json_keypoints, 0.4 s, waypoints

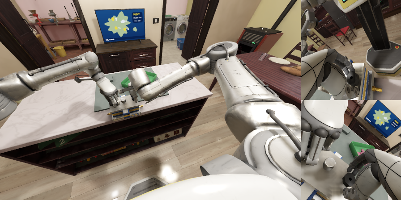R 594 -75 113, 0 -1 -100, 100 6 0, 41, tips 14 22 133, 26 80 135, 7 79 135, -11 45 64. L 597 62 112, 0 0 -100, 79 61 1, 41, tips 14 -23 134, 26 -80 135, 7 -81 135, -12 -46 63. Base. Head -19 46. Camera 135 -26 560, 66 -22 -72, -32 -95 0
{"right": {"points": [593.1, -73.7, 233.4, 562.9, -76.6, 113.3, 624.3, -73.0, 113.5], "thumb": [13.9, 21.8, 133.3], "index": [26.2, 79.6, 135.0], "middle": [6.5, 79.2, 134.8], "ring": [-11.2, 44.8, 63.5]}, "left": {"points": [596.2, 61.4, 232.3, 620.9, 80.4, 112.4, 572.5, 43.3, 112.1], "thumb": [14.1, -23.2, 133.6], "index": [26.2, -80.1, 135.4], "middle": [7.0, -80.6, 135.2], "ring": [-11.5, -45.5, 62.9]}, "base": [0.0, 0.0, 0.000], "head": [-0.325, 0.798]}

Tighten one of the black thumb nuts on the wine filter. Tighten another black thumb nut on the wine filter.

{"right": {"points": [591.5, -73.4, 234.5, 572.4, -100.0, 114.7, 611.3, -49.7, 114.2], "thumb": [13.9, 20.8, 134.3], "index": [26.2, 80.5, 135.0], "middle": [6.5, 80.1, 134.7], "ring": [-10.8, 43.5, 70.9]}, "left": {"points": [595.9, 63.0, 233.8, 598.8, 94.3, 113.8, 594.3, 31.3, 113.9], "thumb": [13.9, -22.2, 133.6], "index": [25.2, -80.1, 135.4], "middle": [6.6, -80.4, 135.3], "ring": [-10.7, -43.0, 70.9]}, "base": [0.0, 0.0, 0.001], "head": [-0.324, 0.798]}
